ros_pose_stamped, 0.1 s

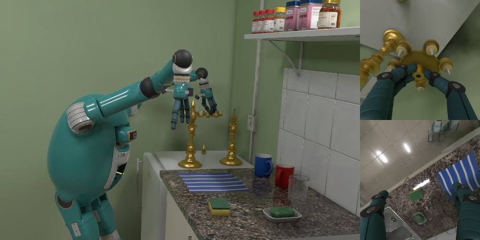R 510 -320 367, 0 0 -100, 0 100 0, 126, tips 0 -75 146, 12 74 147, -12 74 147. L 420 607 285, 21 26 -94, -79 61 0, 13, tips 0 15 145, 12 -13 146, -12 -17 147. Base. Camera 944 -1782 633, -28 95 -17, 96 29 4
right_pose: {position: {x: 0.5102, y: -0.3203, z: 0.3675}, orientation: {x: 0.000, y: 1.000, z: 0.000, w: 0.001}}
right_gripper: {position: 0.1261}
right_thumb: {thumb_x: 0.0000, thumb_y: -0.0749, thumb_z: 0.1456}
right_index: {index_x: 0.0115, index_y: 0.0737, index_z: 0.1467}
right_middle: {middle_x: -0.0115, middle_y: 0.0737, middle_z: 0.1467}
left_pose: {position: {x: 0.4204, y: 0.6066, z: 0.2854}, orientation: {x: -0.435, y: 0.884, z: 0.073, w: 0.154}}
left_gripper: {position: 0.0132}
left_thumb: {thumb_x: 0.0000, thumb_y: 0.0150, thumb_z: 0.1449}
left_index: {index_x: 0.0115, index_y: -0.0133, index_z: 0.1460}
left_middle: {middle_x: -0.0115, middle_y: -0.0172, middle_z: 0.1467}
base: {forward: 0.0000, left: 0.0000, turn_left: 0.000}

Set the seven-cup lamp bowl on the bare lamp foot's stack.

right_pose: {position: {x: 0.5101, y: -0.3211, z: 0.3670}, orientation: {x: 0.000, y: 1.000, z: 0.000, w: 0.000}}
left_pose: {position: {x: 0.4502, y: 0.6073, z: 0.3295}, orientation: {x: -0.442, y: 0.880, z: 0.078, w: 0.155}}
left_gripper: {position: 0.0000}
left_thumb: {thumb_x: 0.0000, thumb_y: -0.0074, thumb_z: 0.1339}
left_index: {index_x: 0.0115, index_y: 0.0021, index_z: 0.1395}
left_middle: {middle_x: -0.0115, middle_y: 0.0038, middle_z: 0.1378}
base: {forward: 0.0000, left: -0.0001, turn_left: 0.000}
